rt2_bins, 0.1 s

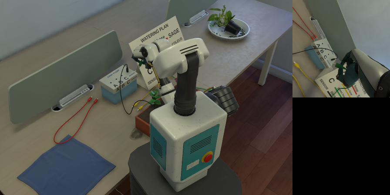R 639 -229 262, 33 -24 -91, 82 56 15, 2, tips 18 33 106, 18 56 109, 7 45 62, -10 43 56, -22 42 51. Base. Camera -560 488 1296, 63 -39 -68, -53 -85 0

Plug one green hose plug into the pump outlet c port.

0 139 131 128 117 121 132 255 128 128 128 128 128 128 128 128 128 128 128 128 128 128 128 128 128 128
